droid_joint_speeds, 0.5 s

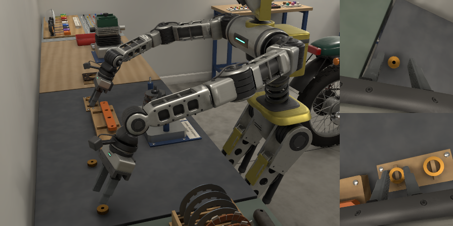R joints 79 37 -92 67 -113 54 38, 653 -251 24, 50 1 -86, 2 -100 -1, 28. L joints 89 37 -108 35 -81 49 10, 683 443 63, 49 10 -87, 20 -98 0, 48. Torso joints 372. Base. Camera 710 1248 648, -23 -88 -42, -97 26 -1

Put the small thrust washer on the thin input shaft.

[0.15, 0.07, 0.03, 0.36, -0.05, 0.25, 0.23, 0.78, 0.00, 0.00, 0.00, 0.00, 0.00, 0.00, 0.00, 0.57, 0.000, 0.000, 0.000, 0.000]
